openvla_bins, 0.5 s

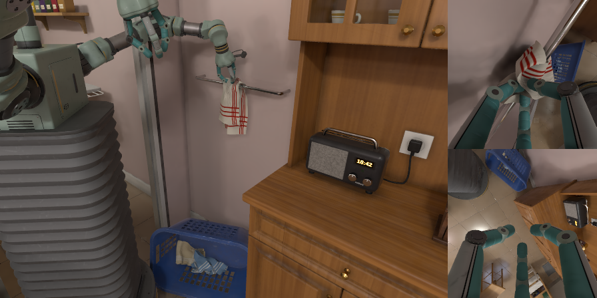R -171 -251 718, 26 76 59, 96 -14 -24, 30, tips 0 -22 146, 20 11 146, -20 11 147. L 34 -328 1348, 26 71 66, 34 57 -75, 6, tips 0 17 143, 3 0 145, -13 -3 143. Camera 1400, 0 -90 -43

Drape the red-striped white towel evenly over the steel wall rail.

128 128 129 128 128 128 53 128 128 128 128 128 128 128 128 128 117 132 118 128 128 128 8 128 135 132 137 123 138 119 123 135
